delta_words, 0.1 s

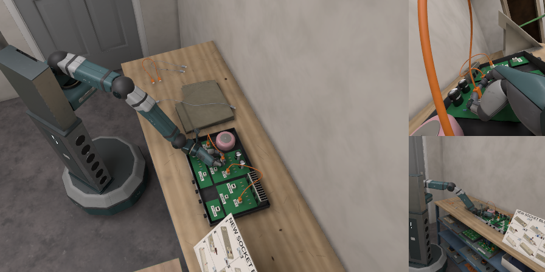R 99 1375 780, 91 38 18, 24 -12 -96, 1, tips 22 36 104, 18 59 108, 6 46 62. Base. Camera 1410, 0 83 55, 100 0 0

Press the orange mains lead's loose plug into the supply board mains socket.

R up 2 near 1 tipaway 0 open 2t500497501i500501500m500500500 B500500500
